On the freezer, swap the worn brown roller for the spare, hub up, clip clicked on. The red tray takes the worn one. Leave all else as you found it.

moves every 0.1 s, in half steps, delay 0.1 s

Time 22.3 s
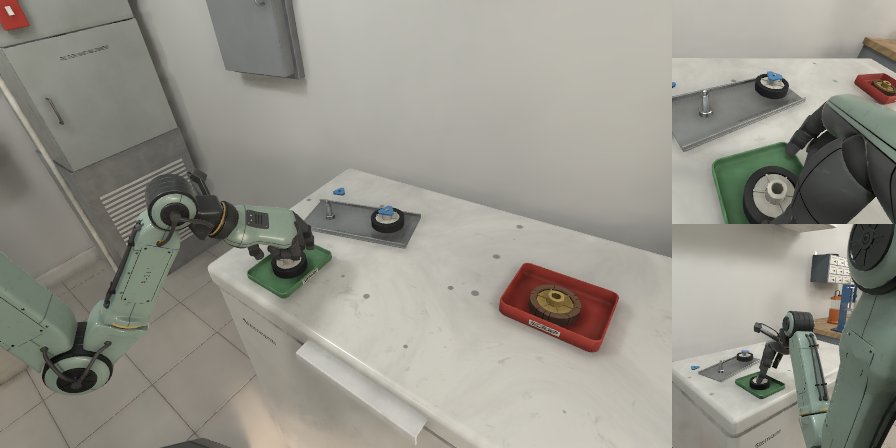C535 R457621405499593537600497509059t519503649i519609650m508553590r486549579e371630354

R500512500
R500522500
R500526500
R500526500t500501500i500498500
R500524500t500504500i500494500
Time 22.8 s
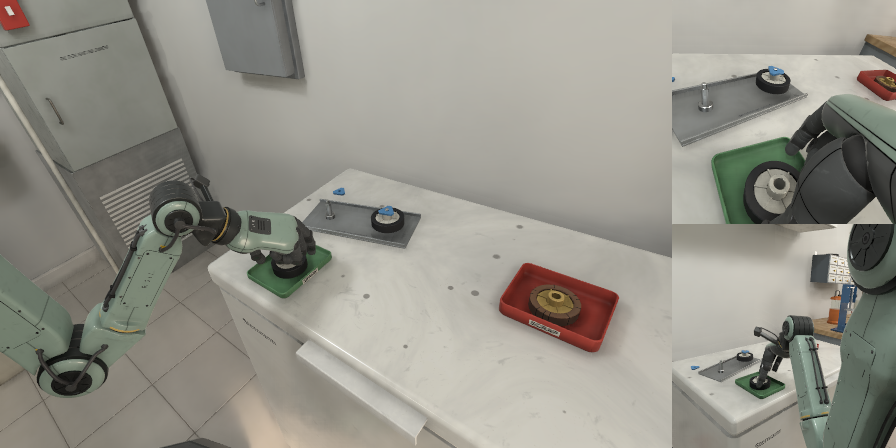C535 R457625405499593537600497509059t519503649i519609650m508553590r486549579e368631353

R500518500t500507500
R500510500t500505499i500494499
Rt500504500i500495497
Rt500503498i500500501
Rt500504499i500498501
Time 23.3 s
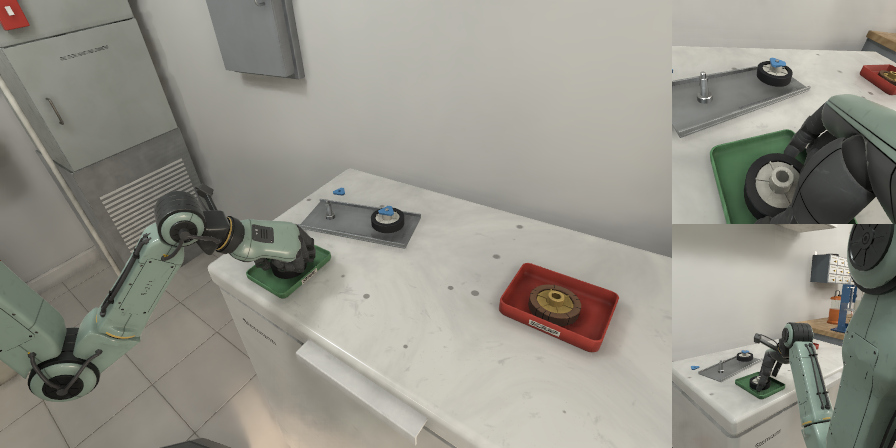C535 R457629405499593537600497509049t520509648i519601648m508553590r486549579e365631352

Rt500506501i501493501m500500498r500500499
Rt500509501i501487499m500499496r500500496
R500500500t500511501i501487499
Rt501513500i501489498m500500496r500500496
R500498500m500500496r500500497
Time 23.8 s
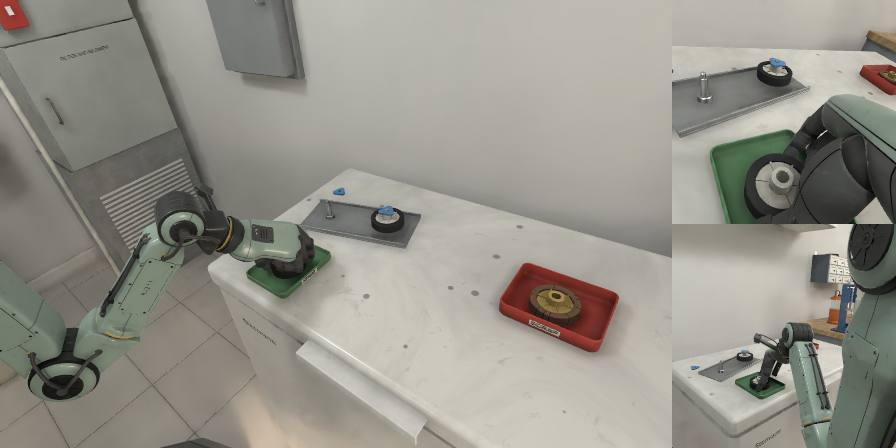C535 R457629405499593537600497509046t519511649i519600649m508552586r486549576e365631352

R500484500m500500496r500500497
R500464502500502500500m500500496r500501497
R504450512500504500500
R512442526500506500500t500512499m500500496r500501497
R524446552500510500500
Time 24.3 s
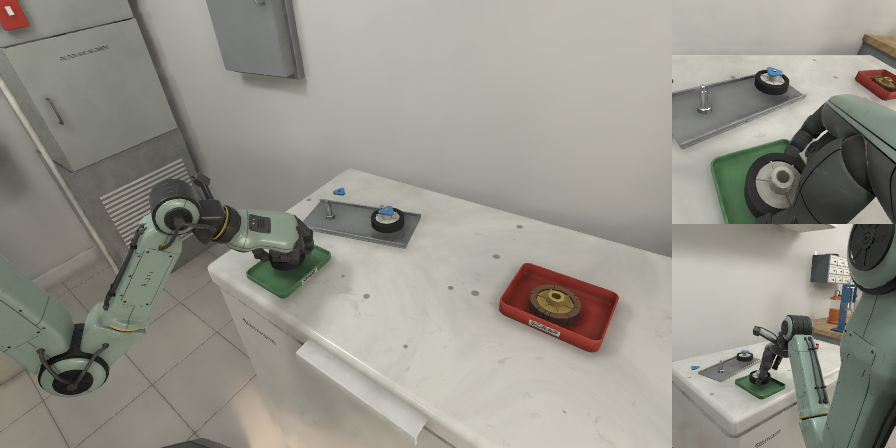C535 R458620407500593537600497507046t520511649i519600648m508552580r486550571e374629356

R537456574500514500500m500501497r500501497
R541468588500518500500
R541478592500520500500
R541486592500520500500m500501499r500501499
R543494590500520500500
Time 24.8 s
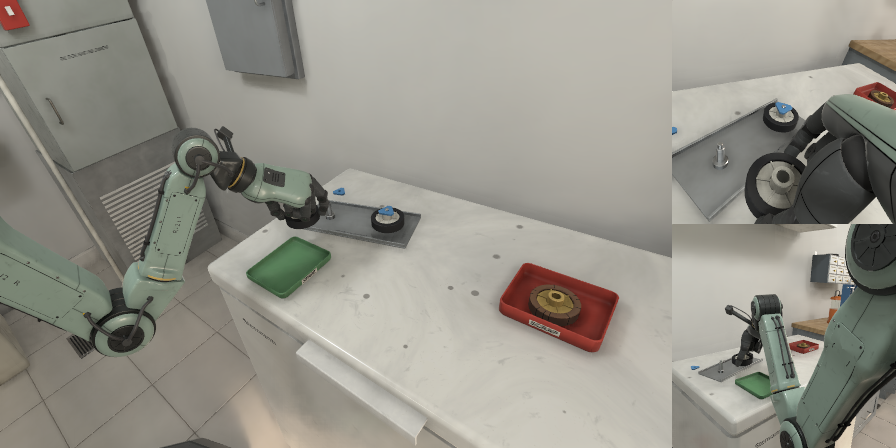C535 R467611426505593537600498493046t519511649i519600648m508553577r486551568e386624370

R541502584500516498500
R535510572502512498500
R522520548502508498500
R512522524
R504514506
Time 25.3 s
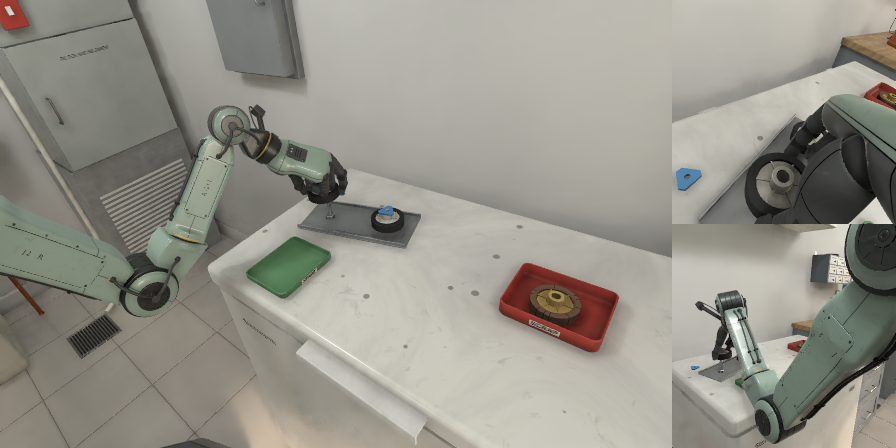C535 R477613447510593536598498479047t519511649i519600648m508554576r486551567e393617384

R500506500
hold
R500500500500502500500
hold
hold
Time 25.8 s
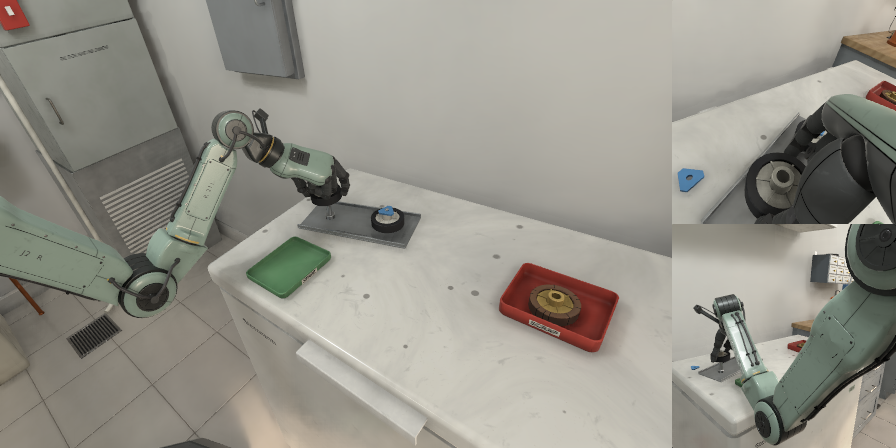C535 R478614448511593536598497478047t519511649i519600648m508554576r486551567e392617384

R502504498500500502500
R504510498500500504500
R502514500
R500514500
R500514500
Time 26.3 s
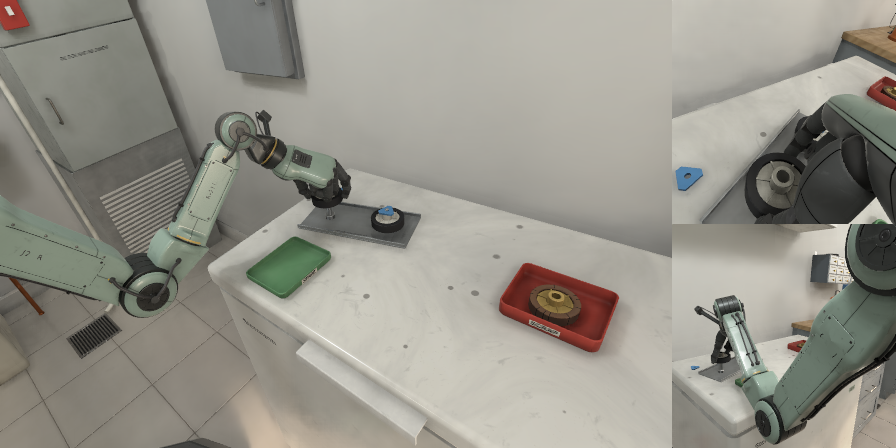C535 R478617448509593536598499478047t519511649i519600648m508554576r486551567e392617383

R500514500
hold
R500502500
hold
hold
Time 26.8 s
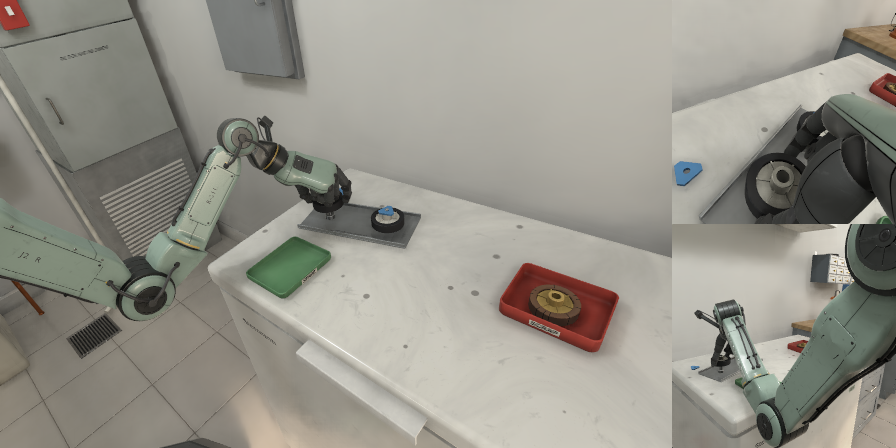C535 R478619448509593536598499478047t519511649i519600648m508554576r486551567e391618382

R500512500
R500524500
R500528498
R500524498t501509500i500492500
R498518500t500503500i500497500
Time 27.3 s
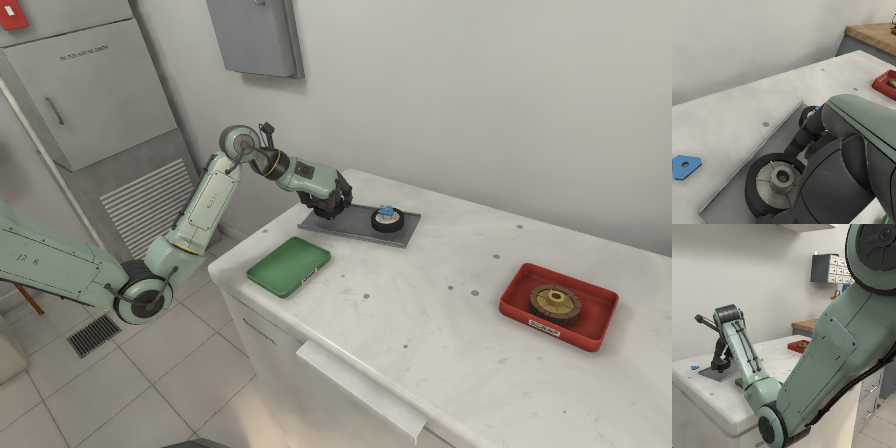C535 R478624448509593536598499478047t519511649i519600648m508554576r486551567e390619381

R500508500t500500501i500500501
R500502500t500499500i501501501
Ri500501502
Rt500499500i500501501
Rt500497500i500502501
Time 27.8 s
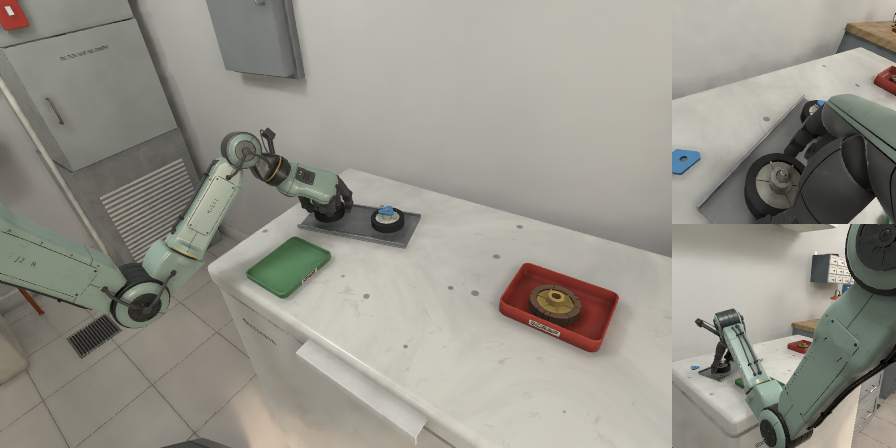C535 R478626448509593536598499478050t520509649i519602649m508554576r486551567e389620380

Rt499496500i500503500
Rt500498500i500503500m500499503r500499503
R500498500t500499500i500502500m500498508r500498507
R500484500m500498509r500497508
R500468500t500501500i500499500m500500510r500498509
R502462506498498502500t500505500i500495499
